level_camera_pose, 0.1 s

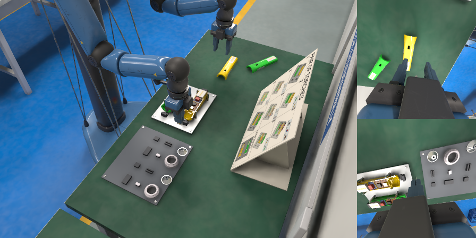R -16 848 740, 0 100 -1, -48 0 -88, 1. L 168 839 1122, 0 100 0, -88 0 48, 46. Base. Camera 940, -2 75 66, 100 2 0
R496712435500600499452500412001 L542710531500600500412500548046 B500500500

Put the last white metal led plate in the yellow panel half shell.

R503713446501600500452500412000
